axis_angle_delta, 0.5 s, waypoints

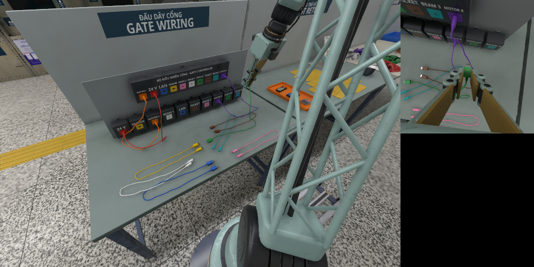R 626 -451 243, 28 4 -96, 6 -100 -2, 19. Base. Head -29 44. Camera 52 170 631, 62 -35 -70, -48 -88 0

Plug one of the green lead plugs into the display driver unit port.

position: 7.0 -0.6 -15.5; rotation: -0.48 -0.14 -0.87 2.7; gripper: 0.0
base: 0.0 0.0 0.0
